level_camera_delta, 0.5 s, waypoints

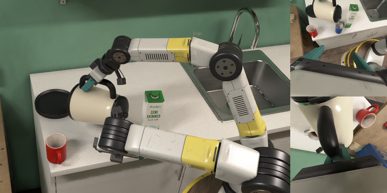R -113 984 1187, -45 86 24, -48 -1 -88, 23. L 27 892 787, 7 83 55, 99 0 -13, 110. Camera 2140, 7 65 76, 99 -11 0

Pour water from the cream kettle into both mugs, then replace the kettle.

R501497499500500499477 L500499501501500500500
